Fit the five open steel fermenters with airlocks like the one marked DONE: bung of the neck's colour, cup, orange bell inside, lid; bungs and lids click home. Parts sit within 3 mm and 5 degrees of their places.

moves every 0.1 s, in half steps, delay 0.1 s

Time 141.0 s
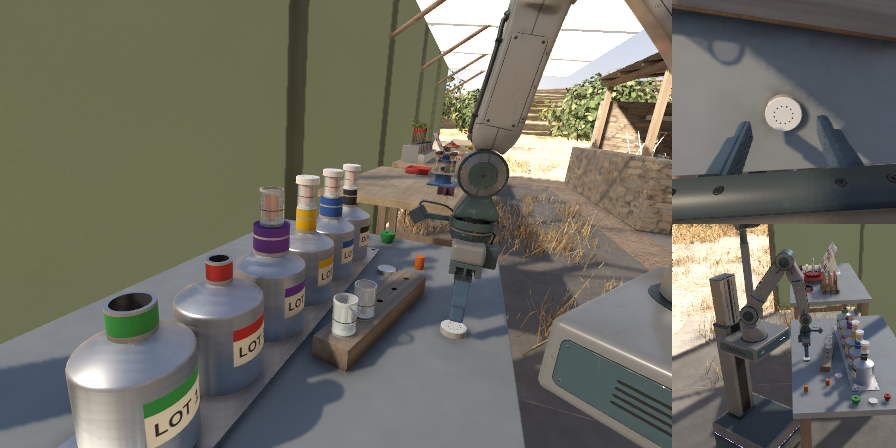C516 R556573388500600500535500594063e576429380

R500544500
R498554499
R498542499
R501524498
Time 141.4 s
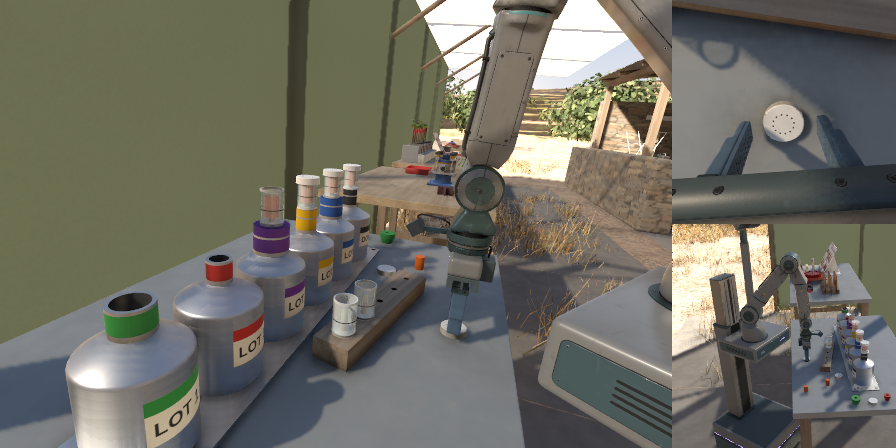C516 R555580389500600500535500594063e569434382

hold
hold
R500498500500500500467
hold
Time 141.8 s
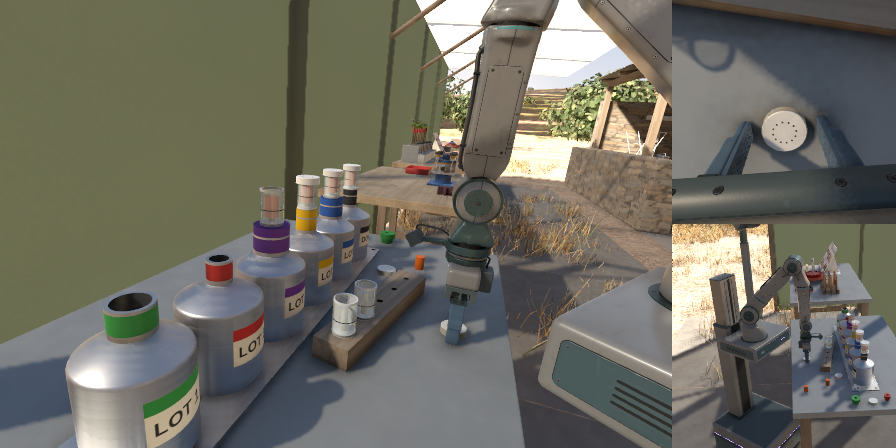C516 R556583388500600500535500594063e566437383

R500500500
hold
hold
hold
R496472500
